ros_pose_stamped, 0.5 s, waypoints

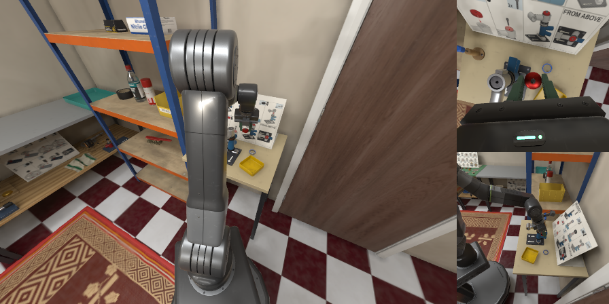R 550 -286 181, 32 -13 -94, -40 -92 -1, 34. Base. Camera -80 -30 624, 72 -19 -67, -25 -97 0
pose: {position: {x: 0.5501, y: -0.2861, z: 0.1812}, orientation: {x: 0.964, y: -0.201, z: 0.170, w: 0.032}}
gripper: {position: 0.0344}
base: {forward: 0.0000, left: 0.0000, turn_left: 0.000}

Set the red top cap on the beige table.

pose: {position: {x: 0.4936, y: -0.4083, z: 0.0821}, orientation: {x: 0.933, y: -0.314, z: 0.167, w: 0.053}}
gripper: {position: 0.0000}
